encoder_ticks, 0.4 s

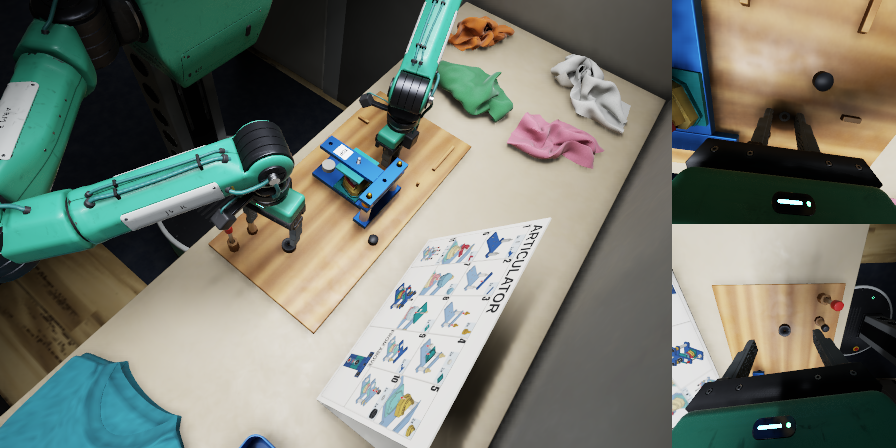R joints 84 53 -78 115 89 -98 -39, 523 -249 951, 1 0 -100, -99 -17 0, 83. L joints 96 34 -113 105 89 -70 72, 548 134 823, 0 0 -100, -1 100 0, 32. Torso joints 570. Base. Camera 805 -487 1612, -26 42 -87, 77 63 7
3004,2656,1159,3355,3063,935,1607,83,3137,2430,768,3248,3062,1249,2862,32,570,0,0,2048

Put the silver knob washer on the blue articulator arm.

3004,2656,1159,3355,3063,935,1607,83,3136,2431,768,3248,3062,1249,2861,4,570,0,0,2048
